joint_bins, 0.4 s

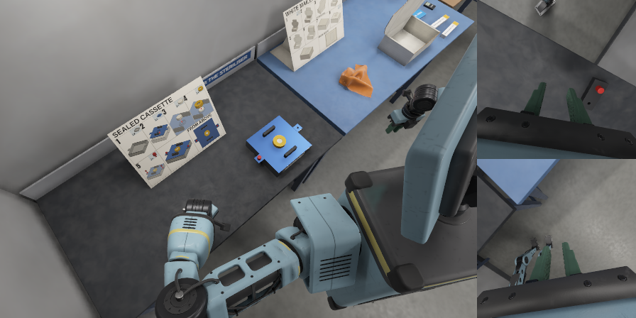R joints 115 56 -122 115 91 -69 -124, 395 -288 159, -1 0 -100, 2 -100 0, 22. L joints 60 117 -90 129 81 -53 -121, 150 530 115, -1 0 -100, -70 72 1, 38. Torso joints 512. Base. Camera -52 464 1089, 41 -9 -91, -18 -98 2

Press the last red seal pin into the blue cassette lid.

127 128 128 127 128 128 128 51 130 152 91 90 160 160 47 89 128 128 128 128
